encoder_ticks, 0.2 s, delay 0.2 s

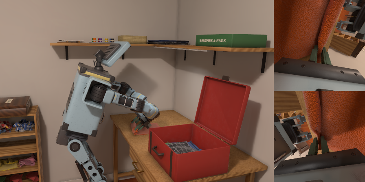R joints 87 -11 -107 33 -57 101 -46, 388 30 32, -76 0 -65, 65 -1 -76, 12. L joints 93 23 -113 60 121 -98 -57, 407 210 28, -76 -1 -66, -66 0 76, 13. Torso joints 466. Base. Camera -142 -1782 767, 27 94 -21, 96 -28 2
3034,1918,835,2421,1396,3195,1525,12,3108,2304,761,2727,3425,934,1399,13,466,0,0,2048

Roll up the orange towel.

3063,1961,829,2535,1371,3121,1578,29,3129,2334,764,2799,3387,993,1432,22,466,0,0,2048
